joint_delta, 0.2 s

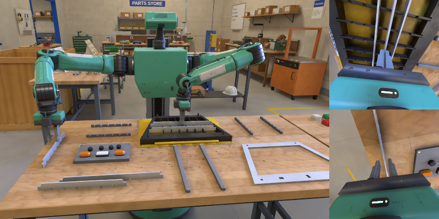R joints 113 66 -124 90 -81 77 20, 589 -508 49, 0 0 -100, 0 100 0, 24. L joints 109 30 -113 120 97 -69 -4, 459 79 54, 0 -2 -100, 100 0 0, 3. Torso joints 585. Base. Camera 1516 -127 509, -93 10 -34, 11 99 1

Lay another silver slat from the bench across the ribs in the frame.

R463502518497485485503500 L497497496498496499502497 T501 B500500500
